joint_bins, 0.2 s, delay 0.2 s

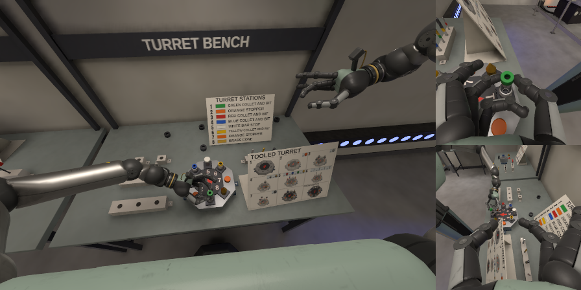R joints 124 70 -115 82 -73 72 117, 517 -335 488, 1 90 -44, 100 0 2, 36, tips 0 -28 145, 23 102 129, 0 26 146, -23 103 129. L joints 63 52 -100 111 -26 24 130, 368 12 153, -22 -87 -45, -97 24 0, 18, tips 0 17 144, 23 -51 147, 0 -19 145, -23 22 97. Torso joints 849. Base. Head -5 50. Camera 132 -8 751, 64 -5 -77, -9 -100 0

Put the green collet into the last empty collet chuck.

128 128 128 128 128 128 128 72 128 128 128 128 128 128 128 128 128 128 128 128 128 127 128 128 127 126 127 6 128 128 128 128 128 128 128 128 128 128 128 128 128 128 128 128 128 128
